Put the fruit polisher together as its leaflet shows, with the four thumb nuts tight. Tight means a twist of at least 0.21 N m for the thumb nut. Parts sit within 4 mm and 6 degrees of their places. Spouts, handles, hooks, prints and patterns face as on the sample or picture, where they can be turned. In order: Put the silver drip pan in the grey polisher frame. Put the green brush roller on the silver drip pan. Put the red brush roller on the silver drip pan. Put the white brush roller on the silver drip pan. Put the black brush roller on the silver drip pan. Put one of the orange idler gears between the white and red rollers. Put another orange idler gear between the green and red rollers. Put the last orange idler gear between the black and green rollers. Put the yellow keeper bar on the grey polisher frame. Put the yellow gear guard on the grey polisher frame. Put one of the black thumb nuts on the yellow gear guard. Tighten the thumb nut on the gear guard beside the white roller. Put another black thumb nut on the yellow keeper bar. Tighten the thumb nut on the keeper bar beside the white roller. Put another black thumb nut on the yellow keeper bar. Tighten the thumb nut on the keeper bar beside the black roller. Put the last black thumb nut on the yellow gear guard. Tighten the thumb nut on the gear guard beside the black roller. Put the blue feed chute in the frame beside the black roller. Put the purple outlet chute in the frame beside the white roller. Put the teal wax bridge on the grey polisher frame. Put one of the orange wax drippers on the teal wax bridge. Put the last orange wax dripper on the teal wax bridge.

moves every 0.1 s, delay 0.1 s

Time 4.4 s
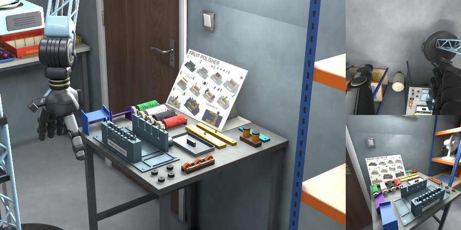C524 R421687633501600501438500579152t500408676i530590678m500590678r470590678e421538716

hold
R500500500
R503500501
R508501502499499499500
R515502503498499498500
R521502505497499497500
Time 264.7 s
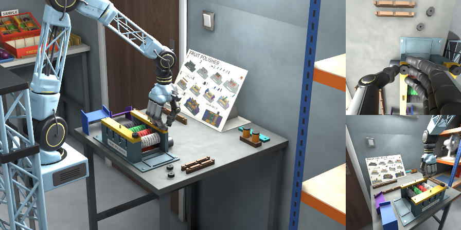C524 R491740785500600500416500445021t500479675i530515676m500523679r470515676e403603753

hold
Rt500508497i500499500m500491497
R498498499500497500500t500503499m500496499
R498498499500490500500t500499500i500501500m500501500
R499497499500482500500r500501500
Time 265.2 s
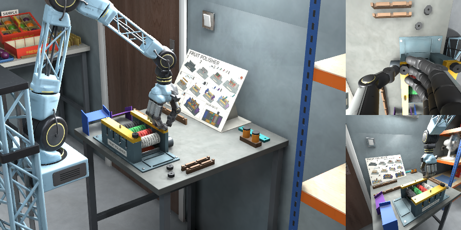C524 R491740785500600500416500446021t500478676i530514676m500523679r470515676e403603753

R500498499500470500500t500500499i500502500r500502500
R500499499500461500500t500500499i500502500m500501500
R500500500500456500500t500499499i500504500m500503500r500503500
R499500500500455500500t500496500i500507501m500505500r500507501
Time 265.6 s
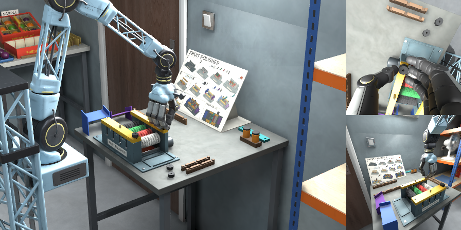C524 R491739784500600500442500418026t500475676i530516676m500524679r470516676e403603752

R500500500500455500500t500495500i500508502m500503500r500508502
R500500499500455500500t500496500m500500499r500507501
R501499500500455500500t500498500i500504501r500505501
R500499500500456500500i500503500
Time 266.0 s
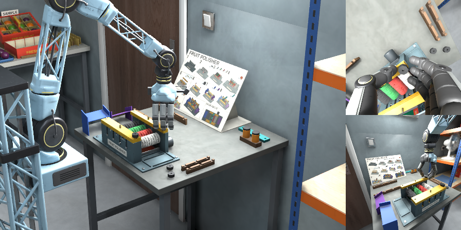C524 R491739784500600500502500400033t500471676i530524678m500528679r470524677e404602750

R501500500500456501500i500502500
R500500500500455501500
R501500500500455500500
R500500500500455500500
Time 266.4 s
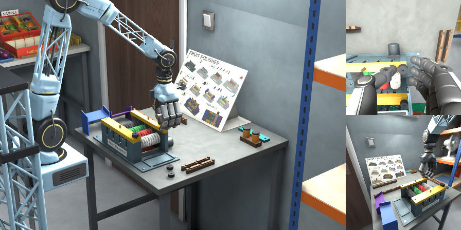C524 R491739784500600500560500420033t500471676i530526678m500527678r470526678e405602749

R500500501500456500500
R500500501500456500500
R500499500500455500500
R500500500500455500500
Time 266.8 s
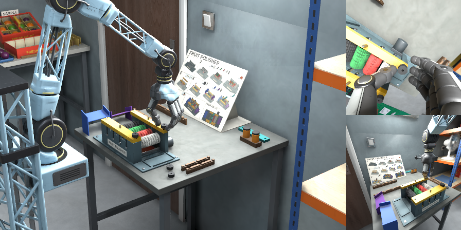C524 R491739785500600500596500471033t500471676i530526678m500527678r470526678e405602748

R500500500500456501500
R500500501500456501500
R500500500500455500500
R500500501500455500500
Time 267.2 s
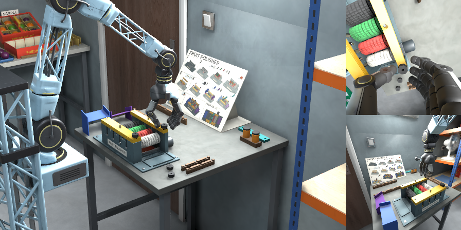C524 R491739785500600500594500533033t500471676i530526678m500527678r470526678e406602747

R499500500500455500500
R500500500500456501500
R500500500500456501500
R500500500500455500500
